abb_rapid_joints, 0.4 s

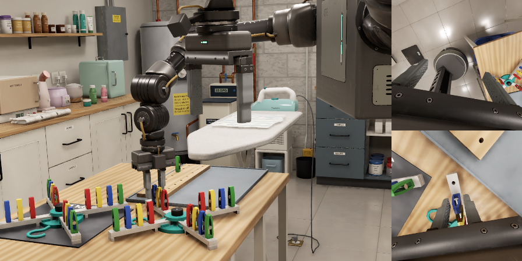R joints 88 26 -121 84 -58 1 28, 552 -256 54, 0 0 -100, -86 -50 0, 28. L joints 137 48 -120 136 -73 25 -149, 384 312 355, 0 0 -100, 60 -80 0, 110. Torso joints 839. Base. Camera 400 1124 469, 2 -98 -17, -100 -2 -3
T_ROB_R: MoveAbsJ [87.6,26.5,-121.2,84.3,-57.7,0.7,28.3], vmax, fine, tool0;
T_ROB_R: g_MoveTo 27.8;
T_ROB_L: MoveAbsJ [136.6,47.9,-120.1,135.9,-72.8,25.3,-149.5], vmax, fine, tool0;
T_ROB_L: g_MoveTo 110.0;
Set_torso [838.7];
Set_base [0.0,0.0,0.0];

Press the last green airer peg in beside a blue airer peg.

T_ROB_R: MoveAbsJ [95.4,30.5,-120.8,90.7,-61.7,4.7,27.8], vmax, fine, tool0;
T_ROB_R: g_MoveTo 30.8;
T_ROB_L: MoveAbsJ [136.7,47.8,-120.1,135.9,-72.8,25.4,-149.4], vmax, fine, tool0;
Set_torso [837.7];
